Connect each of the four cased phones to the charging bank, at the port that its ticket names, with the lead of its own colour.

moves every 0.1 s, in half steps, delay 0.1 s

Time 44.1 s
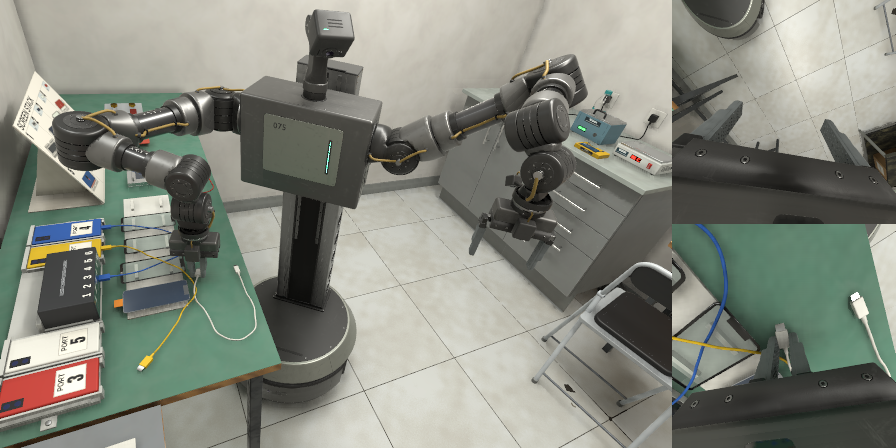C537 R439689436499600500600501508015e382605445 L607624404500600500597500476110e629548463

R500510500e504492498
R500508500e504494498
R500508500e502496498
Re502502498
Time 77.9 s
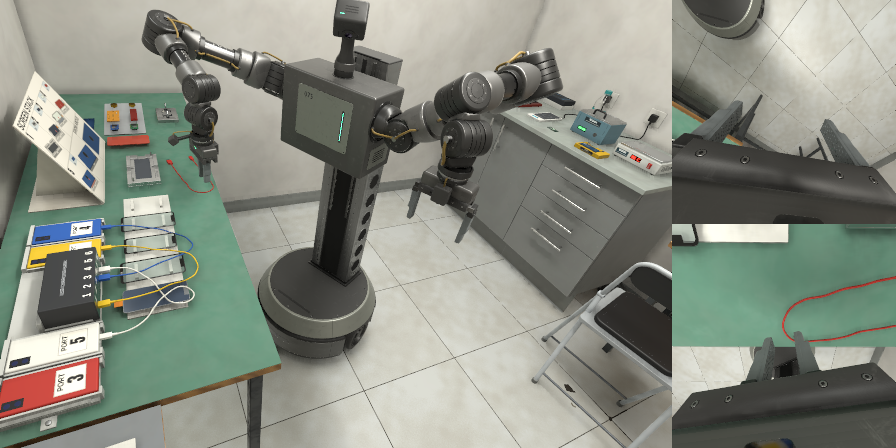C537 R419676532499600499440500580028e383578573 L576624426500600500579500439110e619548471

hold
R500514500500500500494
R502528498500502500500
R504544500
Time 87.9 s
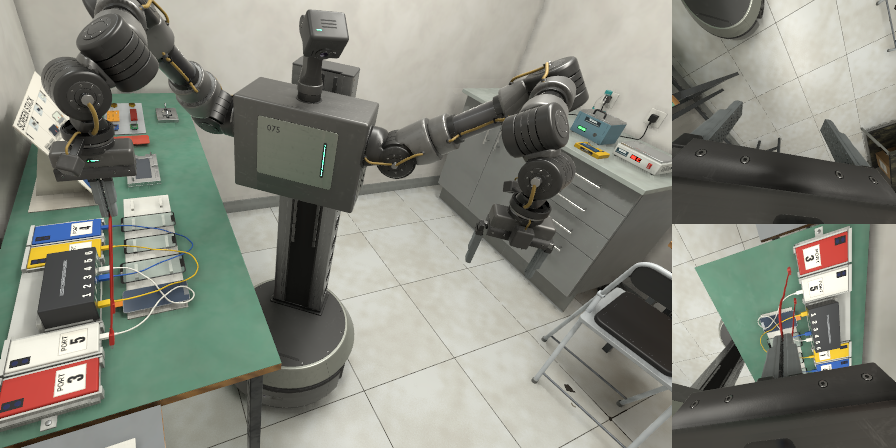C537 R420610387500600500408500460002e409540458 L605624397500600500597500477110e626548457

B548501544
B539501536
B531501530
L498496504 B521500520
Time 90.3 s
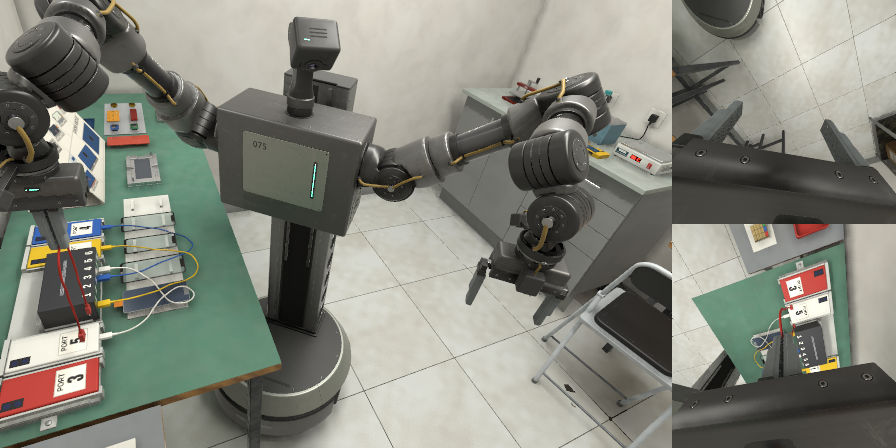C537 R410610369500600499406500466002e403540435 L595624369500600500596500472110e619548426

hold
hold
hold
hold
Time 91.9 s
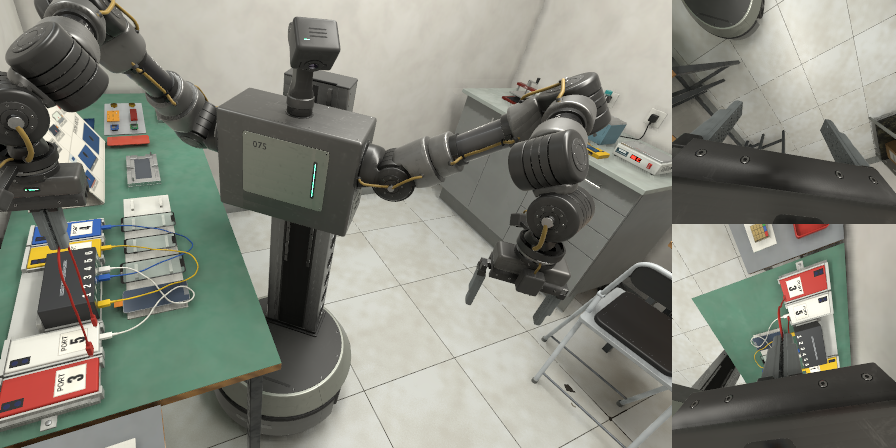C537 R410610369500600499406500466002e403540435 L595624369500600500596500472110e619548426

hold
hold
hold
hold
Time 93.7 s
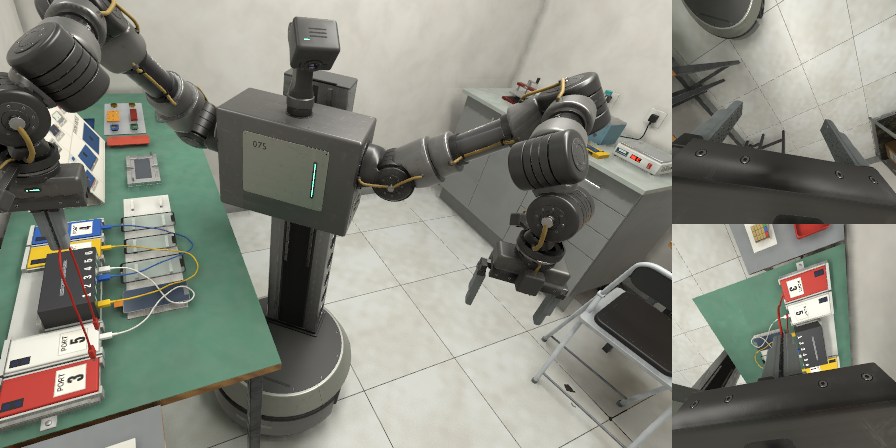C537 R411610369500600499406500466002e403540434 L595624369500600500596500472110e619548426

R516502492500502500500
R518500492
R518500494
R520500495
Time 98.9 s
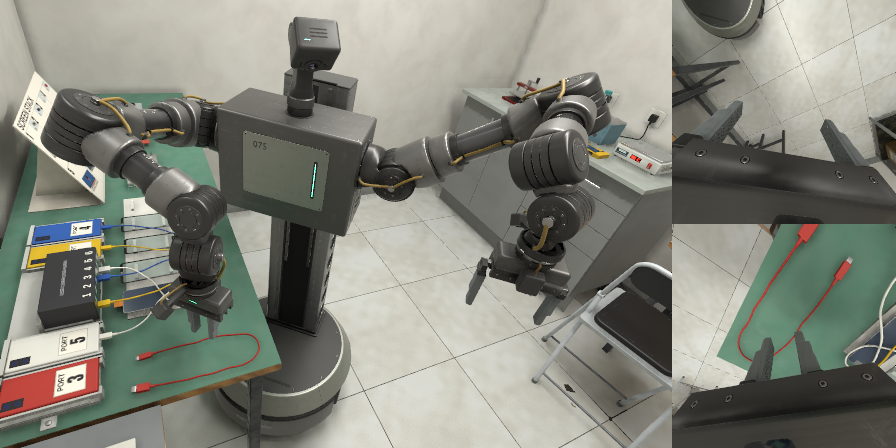C537 R456673380500600499407500538030e408578407 L595624369500600500596500472110e619548426

R418514482500558500500e442514514
R421516480500556502500e448514515
R424518482500554502500e452518513
R432518484500550500500e456520513
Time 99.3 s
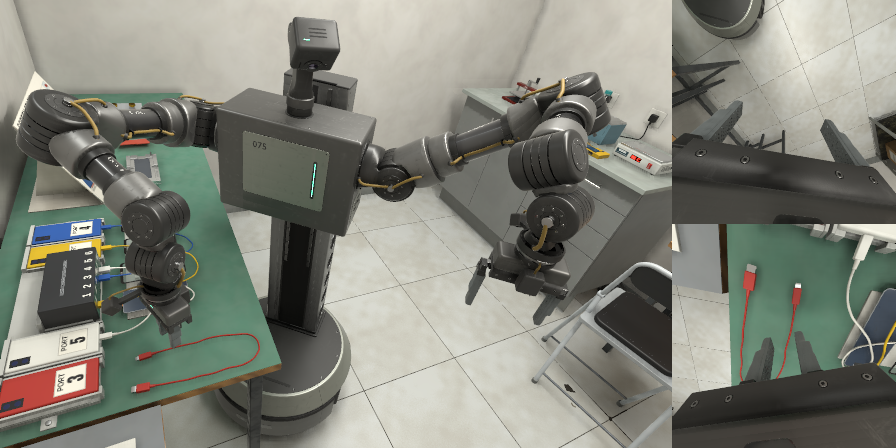C537 R439676377500600500429500571030e395581410 L595624369500600500596500472110e619548426

R446514487500538500500
R460510491500526500500
R474506495500518500500
R486504498500510500500
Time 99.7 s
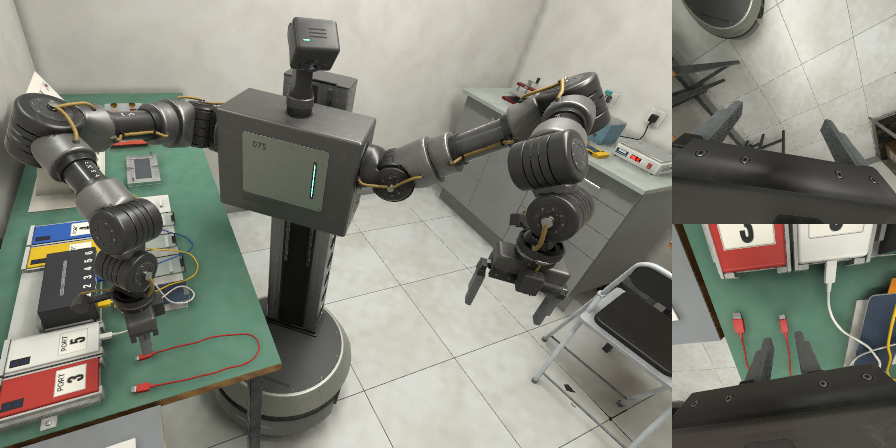C537 R429679374500600500449500586030e388584412 L595624369500600500596500472110e619548426

hold
R498500500
hold
hold
R502510500
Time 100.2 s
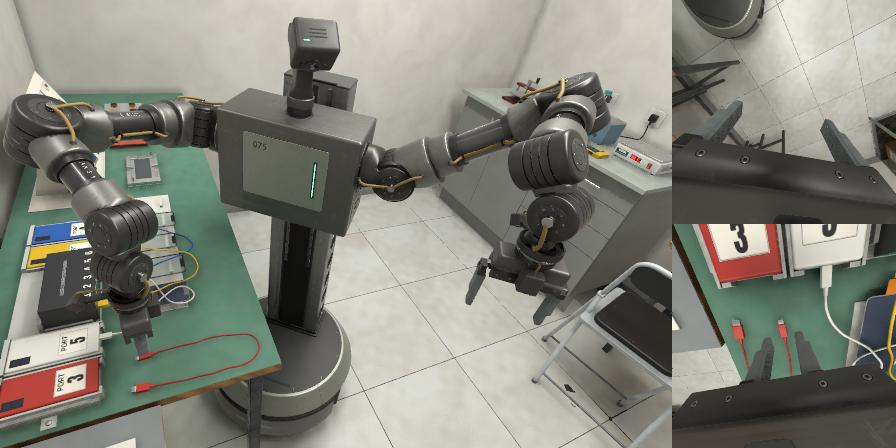C537 R428679374500600500452500588030e387585412 L595624369500600500596500472110e619548426

R504522498
R504534498500502500500
R502536498
R500532500
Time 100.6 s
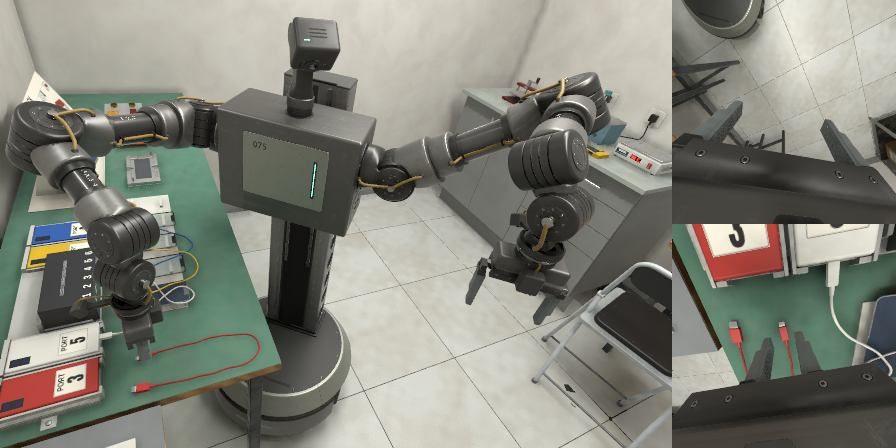C537 R429684374500600500452500588030e387588411 L595624369500600500596500472110e619548426

R498524500
R500518502
R500510500
R500506500
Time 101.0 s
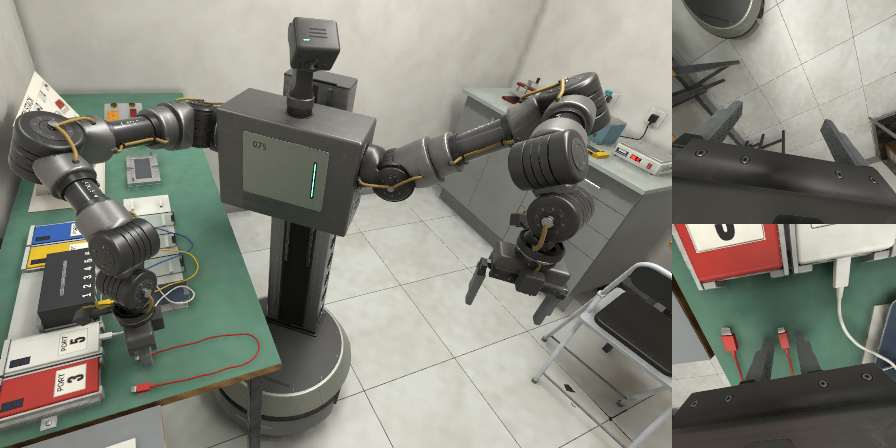C537 R429689374500600500452500588030e387592410 L595624369500600500596500472110e619548426

R500502500
hold
R500500500500500500470
hold
hold
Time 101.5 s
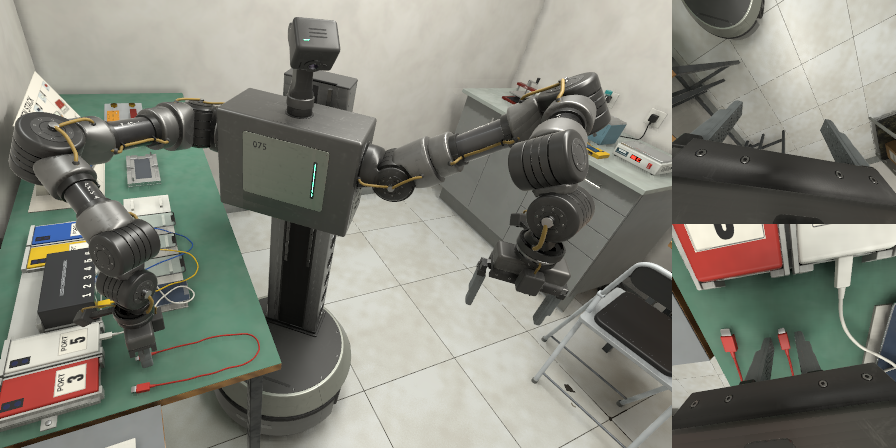C537 R429689374500600500452500588026e387592410 L595624369500600500596500472110e619548426

hold
hold
hold
R500494500
R500482500
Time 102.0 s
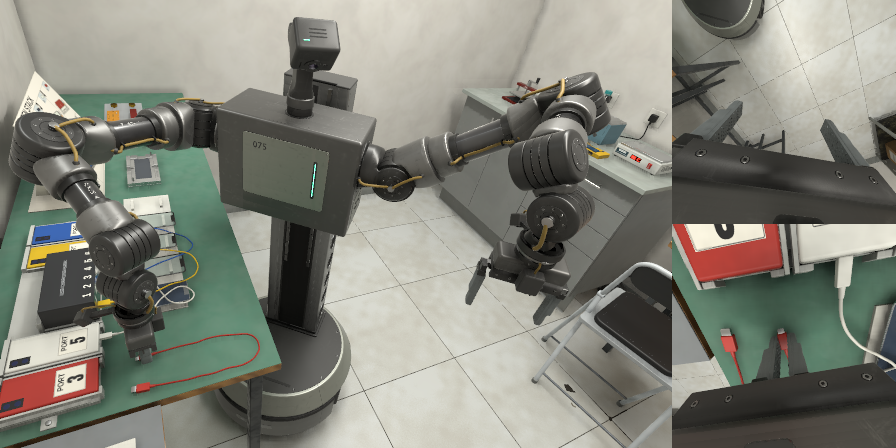C537 R429689374500600500452500588011e388592410 L595624369500600500596500472110e619548426

R500462498
R498442494
R491438480500504500500
R481452455500512500500e516470500
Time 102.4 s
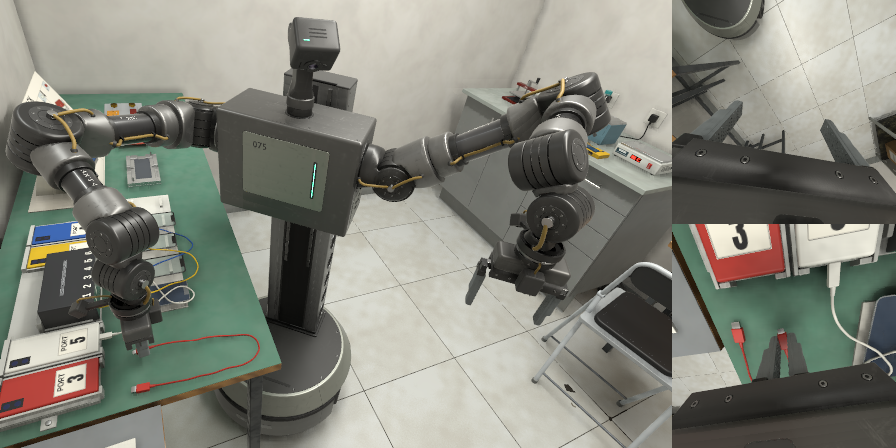C537 R428681373500600500453500588011e387588411 L595624369500600500596500472110e619548426

R475492449500514500500e518494492
R479534461
R481554477500504500500
R476540485
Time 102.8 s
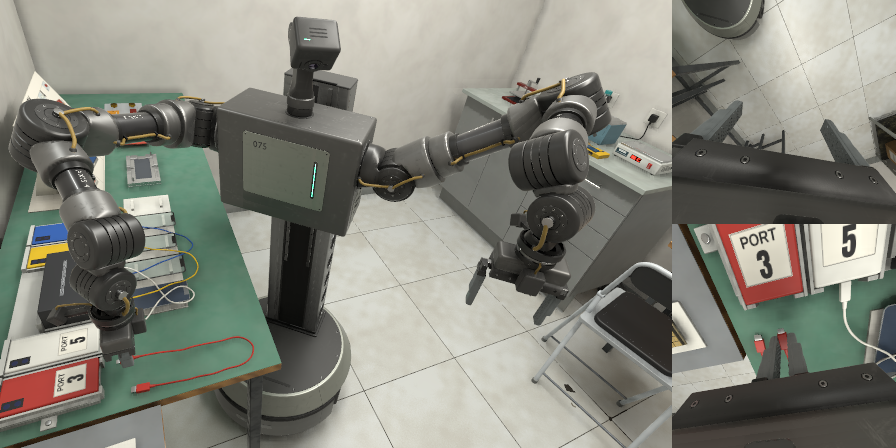C537 R424681365500600500459500591011e390586410 L595624368500600500596500472110e619548426

R474518489
R476506493
R486502496
hold
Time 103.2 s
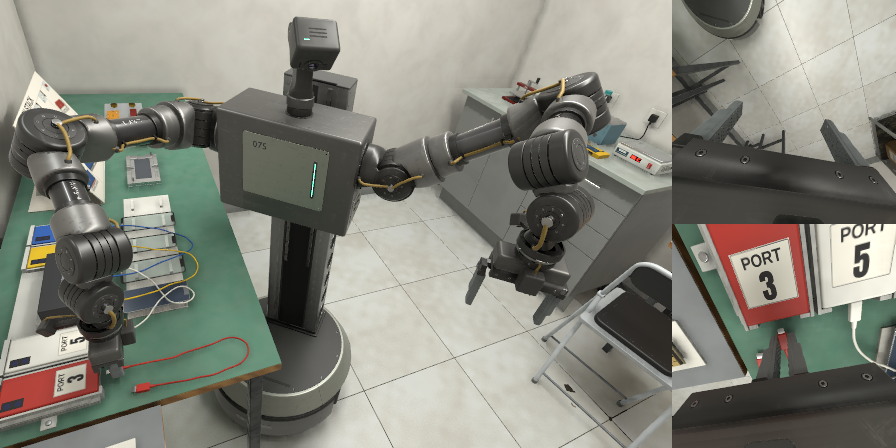C537 R419685363500600500460500591011e389590410 L595624369500600500596500472110e619548426

hold
hold
hold
R496498500
R492498500
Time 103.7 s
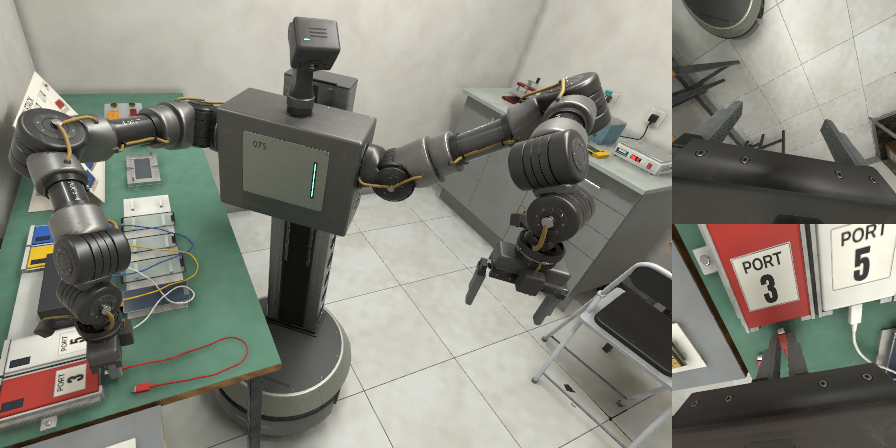C537 R419685362500600500460500591011e389590410 L595624369500600500596500472110e619548426

R490498498
R490500496
R490500494
R488500496
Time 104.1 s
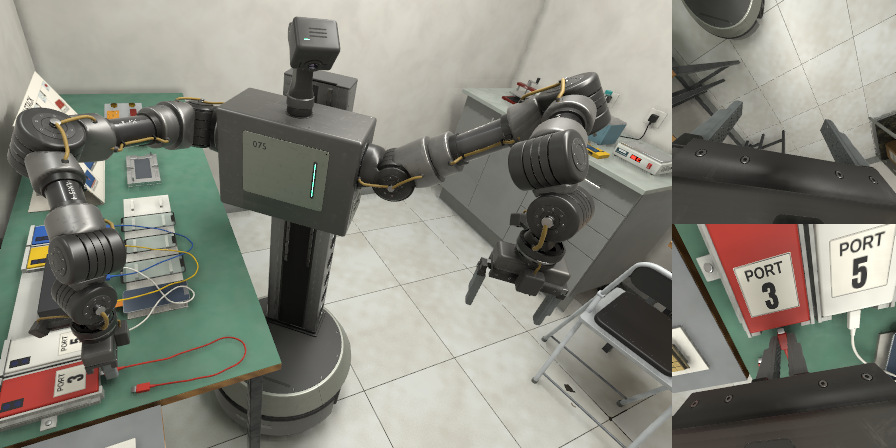C537 R417685362500600500460500591011e388590410 L595624369500600500596500472110e619548426

R488500496
R486500494
R484500494
R482500492
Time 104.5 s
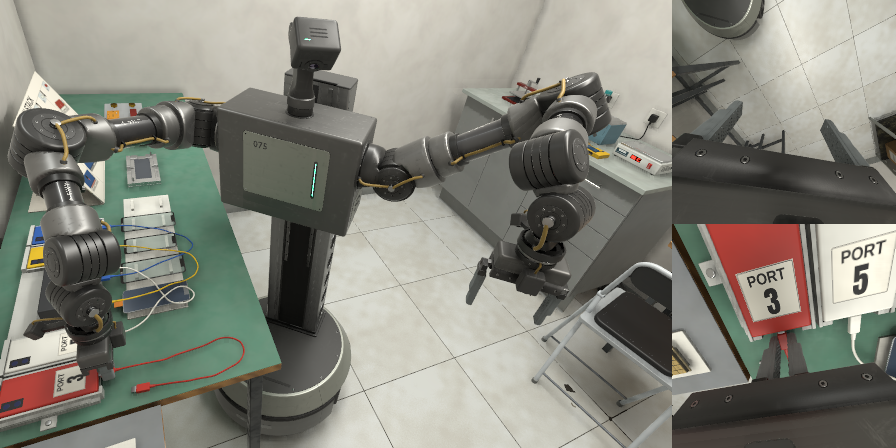C537 R416685361501600501459500591011e388591410 L596624369500600500596500472110e619548426

R480500491
R480500491
R478500489
R474500487
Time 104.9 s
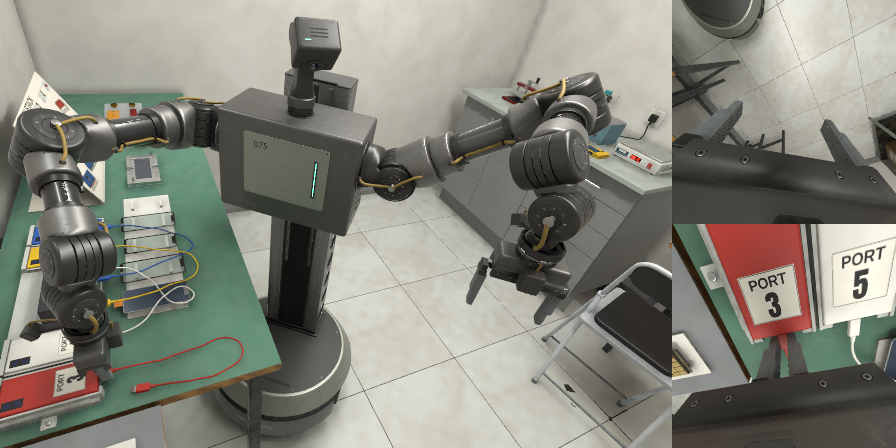C537 R415685361502600501459500591011e387591410 L596624369500600500596500472110e619548426

R496502498498500502500
hold
hold
R496500498
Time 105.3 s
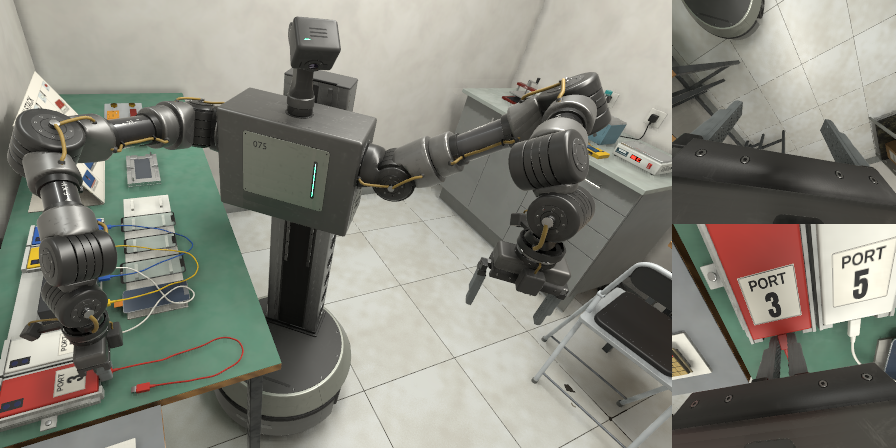C537 R415685361502600501459500591011e387591410 L595624369500600500596500472110e619548426

hold
L500500500
R498500500500500500500
hold
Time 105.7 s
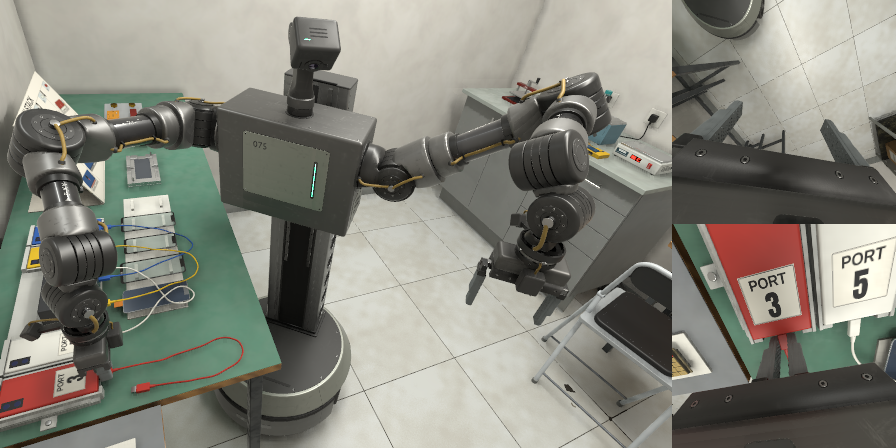C537 R415685361501600501459500591011e387591410 L596624369500600500596500472110e619548426

hold
hold
R500500500
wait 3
R500500500500500500515
R500500500500500500506
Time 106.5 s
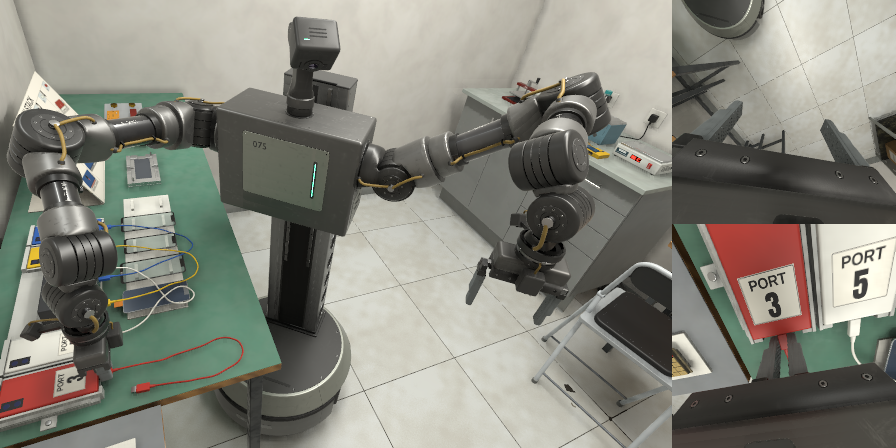C537 R415685361501600501459500591011e387591410 L595624369500600500596500472110e619548426

hold
hold
hold
hold
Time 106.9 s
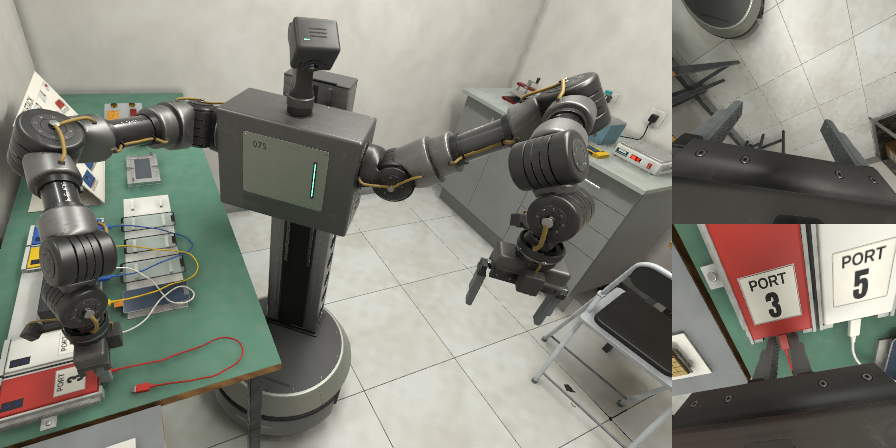C537 R415685361501600501459500591017e387591410 L595624369500600500596500472110e619548426

R500498500
R498486500498500504500
R500470500498502504517
R516456498498504502500
R536450495500506500500
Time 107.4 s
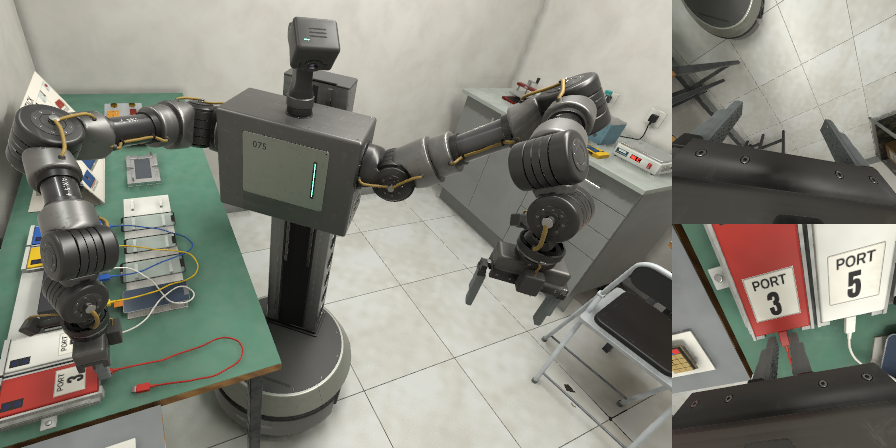C537 R415681361500600500460500592018e388589411 L595624369500600500596500472110e619548426

R558466490500510500500
R572492486500514500500
R566512486500512500500
R550520489500510500500
